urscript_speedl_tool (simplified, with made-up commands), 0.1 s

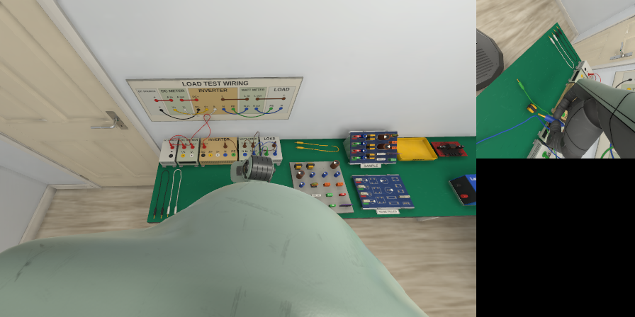R 56 738 316, 45 82 34, -89 42 18, 0, tips 22 43 129, 25 66 131, 8 54 77, -14 51 68. Base. Head 15 61. Camera 1001, 0 88 48, 100 0 0

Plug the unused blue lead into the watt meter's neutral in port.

speedl(in_tool([-0.126, 0.130, -0.002, 0.22, -0.33, 0.54]), a=5)
rq_move(254)
set_thumb([0.000, 0.000, 0.000])
set_index([0.000, 0.000, 0.000])
set_middle([0.000, 0.000, 0.000])
set_ring([0.000, 0.000, 0.000])
set_base([0.000, 0.000, 0.00])
set_head([0.00, 0.00])
